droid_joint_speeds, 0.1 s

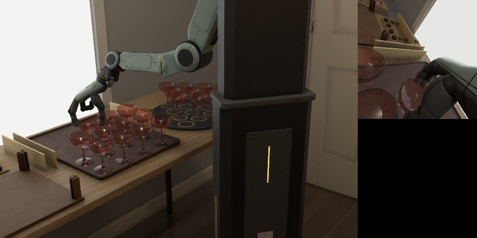R joints -43 18 69 23 -56 -40, 458 464 890, 0 1 -100, 26 96 1, 75, tips 20 9 149, 31 103 150, 8 103 150, -13 48 76. Torso joints 839. Camera -1223 453 1509, 92 -19 -35, -21 -98 -3

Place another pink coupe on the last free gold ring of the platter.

[0.00, 0.00, 0.01, 0.00, -0.01, 0.01, 0.48, 0.002, 0.012, 0.000, 0.001, -0.009, -0.001, 0.000, -0.012, -0.001, 0.000, 0.000, 0.000, 0.000]
